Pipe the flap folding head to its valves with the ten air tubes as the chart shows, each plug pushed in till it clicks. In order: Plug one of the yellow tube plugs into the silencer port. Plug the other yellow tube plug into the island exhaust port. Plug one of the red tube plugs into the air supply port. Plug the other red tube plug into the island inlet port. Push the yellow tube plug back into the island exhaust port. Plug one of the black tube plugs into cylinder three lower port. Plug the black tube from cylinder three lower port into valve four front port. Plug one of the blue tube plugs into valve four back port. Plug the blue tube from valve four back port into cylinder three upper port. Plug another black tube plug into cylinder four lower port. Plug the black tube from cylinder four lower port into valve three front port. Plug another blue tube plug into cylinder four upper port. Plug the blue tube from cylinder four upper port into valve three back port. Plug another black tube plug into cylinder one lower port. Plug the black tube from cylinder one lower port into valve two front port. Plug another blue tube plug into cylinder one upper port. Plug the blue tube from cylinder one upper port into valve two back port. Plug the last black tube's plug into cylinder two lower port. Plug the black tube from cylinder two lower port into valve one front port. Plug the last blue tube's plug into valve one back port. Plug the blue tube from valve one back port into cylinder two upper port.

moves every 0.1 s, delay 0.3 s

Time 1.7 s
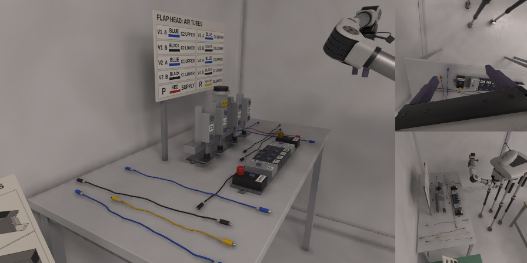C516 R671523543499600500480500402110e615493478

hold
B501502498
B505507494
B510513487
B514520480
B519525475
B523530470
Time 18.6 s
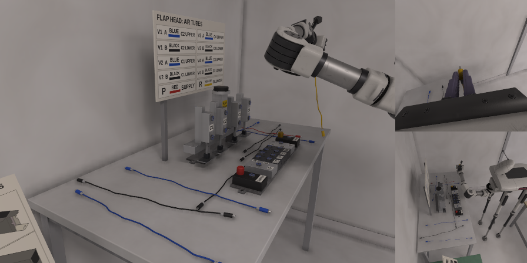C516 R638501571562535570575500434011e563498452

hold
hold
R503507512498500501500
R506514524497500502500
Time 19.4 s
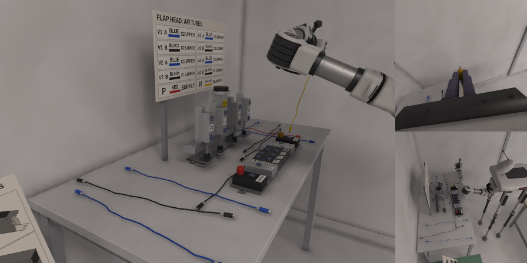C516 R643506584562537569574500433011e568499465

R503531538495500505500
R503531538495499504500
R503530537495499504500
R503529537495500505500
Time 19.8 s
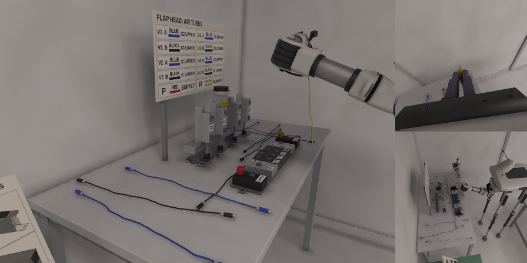C516 R644518600560546566574500433011e576504480

R503530538496500505500
R503530538496499505500
R502529536495499505500
R502525532495499505500
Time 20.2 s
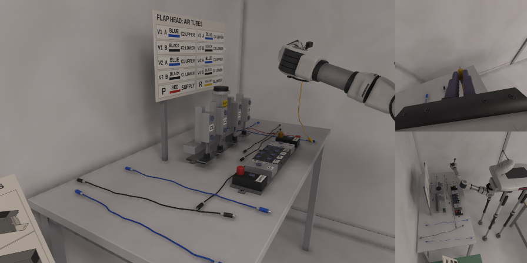C516 R646530616557555562574499433011e589511495

R502521524497499504500
R503517516497500503500
R502512506496503504500
R504508496494506506500
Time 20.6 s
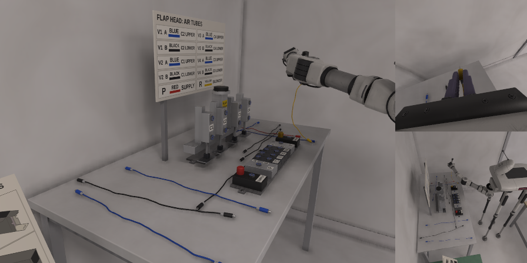C516 R647542631553562558574500433011e608517508

R504505486492509509500
R505503477491511510500
R505503472490512511500e519493502
R501504470490513512500e506491498
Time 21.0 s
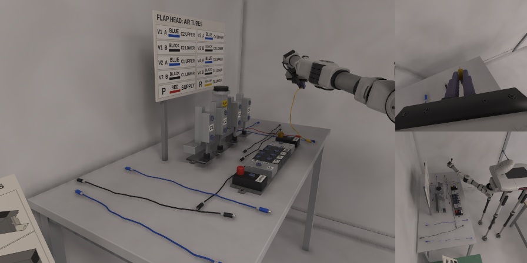C516 R648547632551568552571500430011e620519512

R499507468491513513500e479489495
R493511467492513513500e466488491
R491511472492513512500
R492510478492513513500
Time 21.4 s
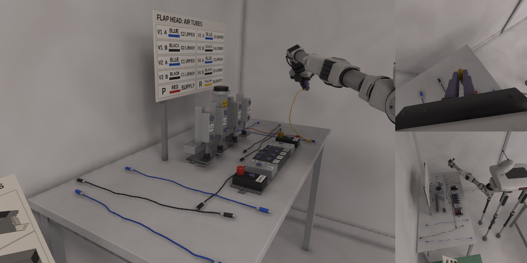C516 R650549620545584531556500417011e625515513

R493509481494513514500
R491509481495512514500
R487509481495512514500
R487511481495513514500
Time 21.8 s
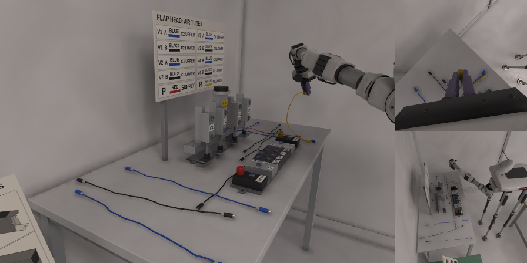C516 R646553609532594514539500408011e623512512

R488511481496513515500
R487511481497512515500
R485511481498512514500
R485511481499513514500
